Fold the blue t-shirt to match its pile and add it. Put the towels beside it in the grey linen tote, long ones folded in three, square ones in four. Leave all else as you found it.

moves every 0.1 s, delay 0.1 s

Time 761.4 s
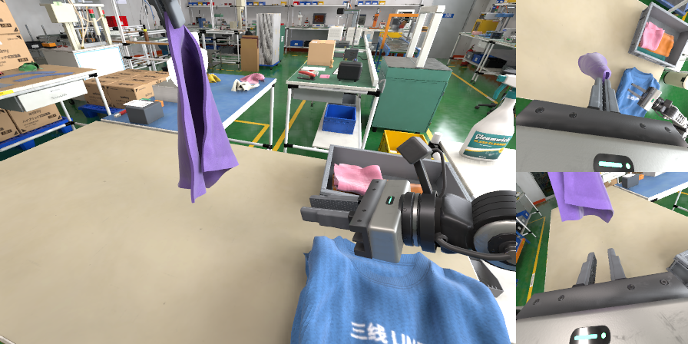C534 R518563313423536553557501582022e614560238 L472503336519595526596487475003e410494294 E520534

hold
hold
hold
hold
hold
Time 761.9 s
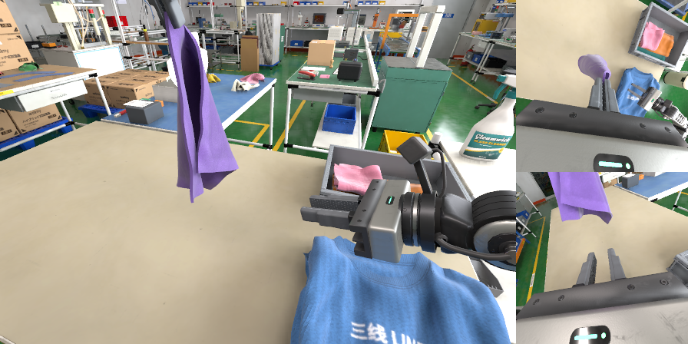C534 R518563313423536553557501582022e614560238 L472503336519595526596487475003e410494294 E520534

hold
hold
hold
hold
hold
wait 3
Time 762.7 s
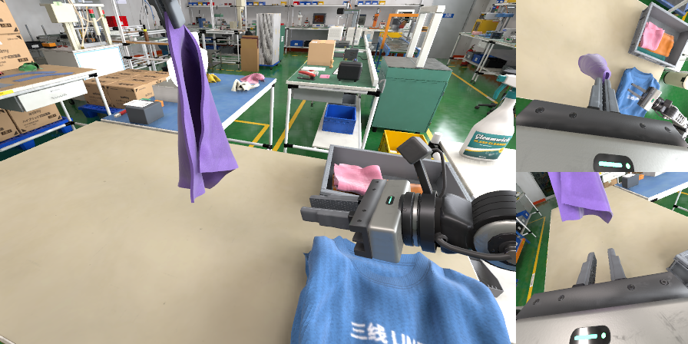C534 R518563313423536553557501582022e614560238 L472503336519595526596487475003e410494294 E520534

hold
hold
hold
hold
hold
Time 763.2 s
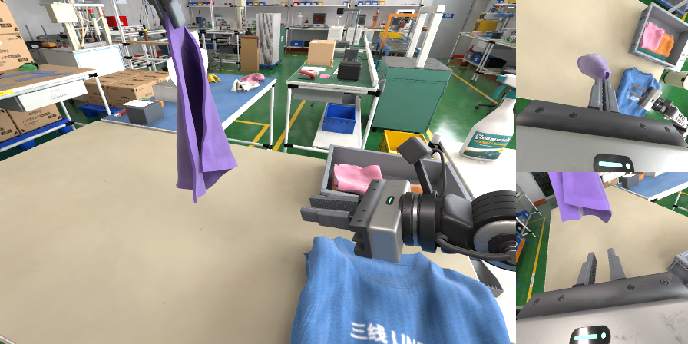C534 R518563313423536553557501582022e614560238 L472503336519595526596487475003e410494294 E520534

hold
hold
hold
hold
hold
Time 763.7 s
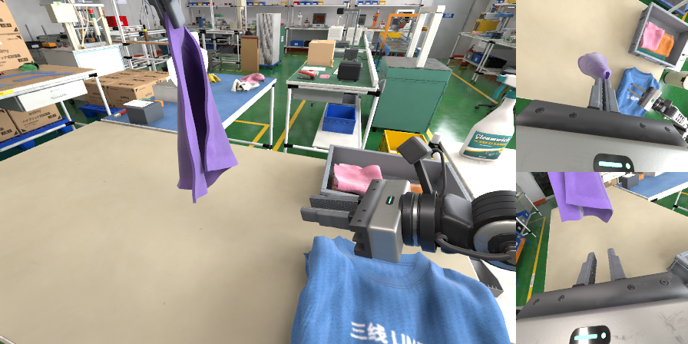C534 R518563313423536553557501582022e614560238 L472503336519595526596487475003e410494294 E520534

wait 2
L500499500499499499500
L500499500499498499500
L500500500499497498500
L500500500499496498500
L500500500498494497500
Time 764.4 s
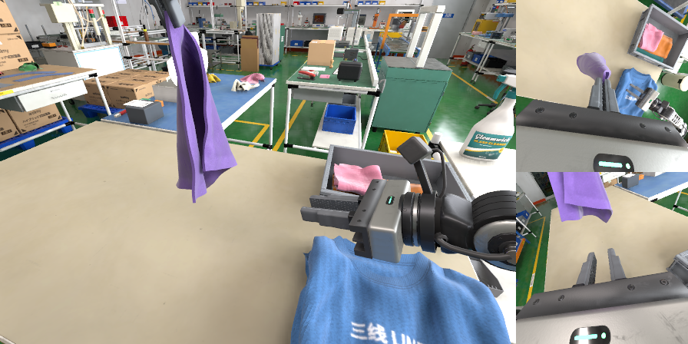C534 R518563313423536553557501582022e614560238 L472503336520594526597485480003e410495294 E520534

L500500500498493496500
L500500500497492496500
L500500500497491495500
L500499501496489495500
L500499501495488494500
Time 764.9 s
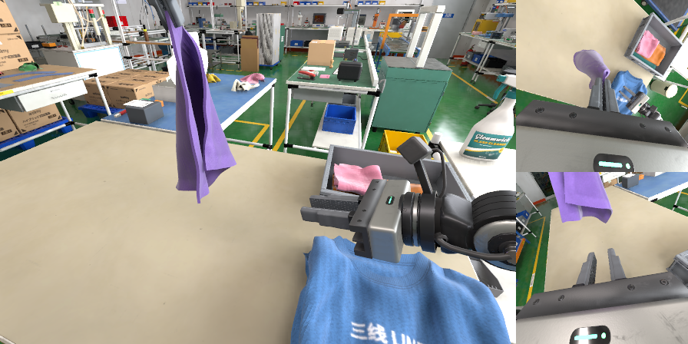C534 R518563313423536553557501582022e614560238 L472503336523594524597477496003e409495294 E520534

L500500500495487494500
L500500500495487494500
L500500500494487494500
L500499501494486494500
L499500501494486494500
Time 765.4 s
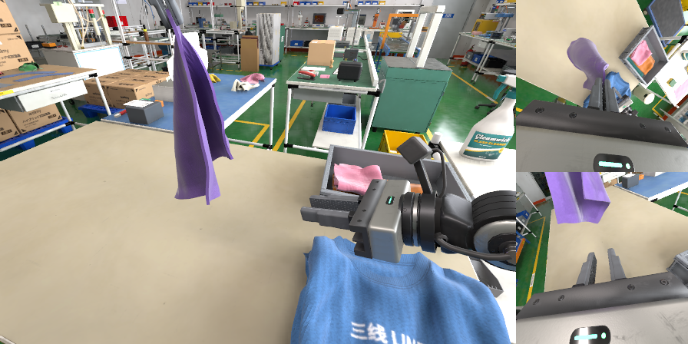C534 R518563313423536553557501582022e614560238 L472503336528594521592467522003e408496294 E520534

L499500500493486494500e497498497
L500500500493487495500
L500499500493487495500
L500500500493487495500
L499500501492486495500
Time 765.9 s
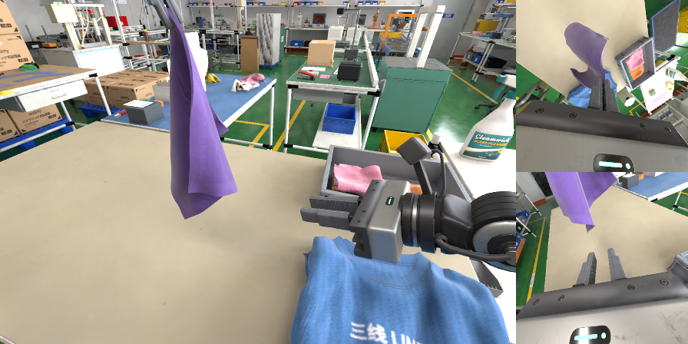C534 R518563313423536553557501582022e614560238 L471503336533593516580463548003e407496293 E520534

L500500501492487496500
L500500500493488496500
L500500500494489497500
L499499500494490497500
L500499500494491498500
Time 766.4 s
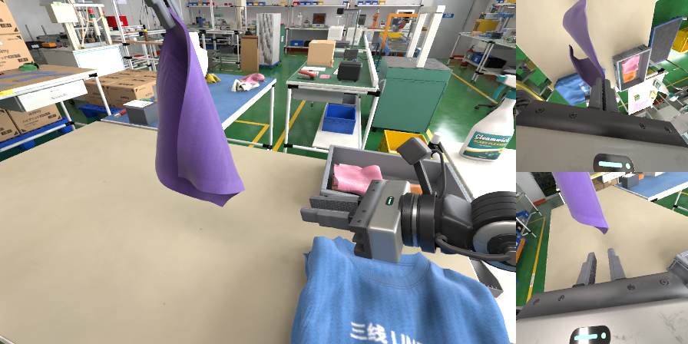C534 R518563313423536553557501582022e614560238 L471503336536592512565466568003e407496293 E520534

L500500500495493498500
L500500500496494498500
L500500500497495499500
L500500500498496499500
L500500500498497499500
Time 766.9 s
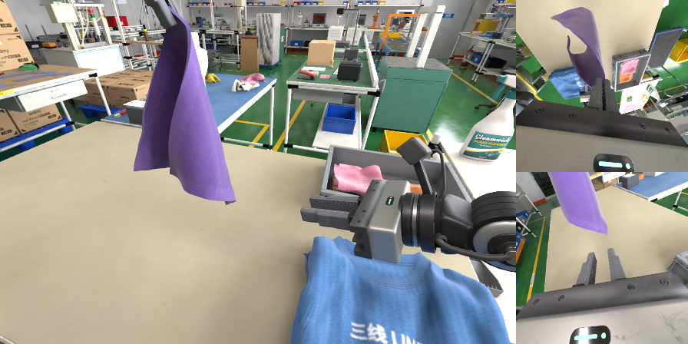C534 R518563313423536553557501582022e614560238 L471503336538592510556469577003e407496294 E520534

hold
hold
hold
hold
hold
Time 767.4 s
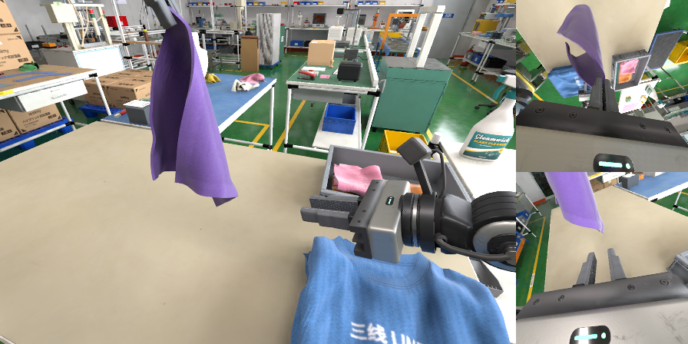C534 R518563313423536553557501582022e614560238 L471503336538592509555470578003e407496294 E520534

hold
hold
hold
hold
hold
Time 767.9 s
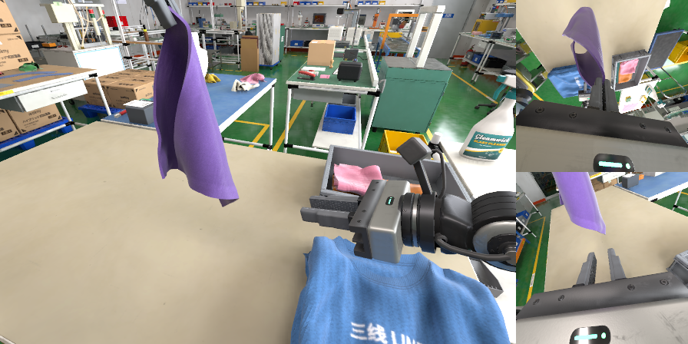C534 R518563313423536553557501582022e614560238 L471503336538592509555470577003e407496294 E520534

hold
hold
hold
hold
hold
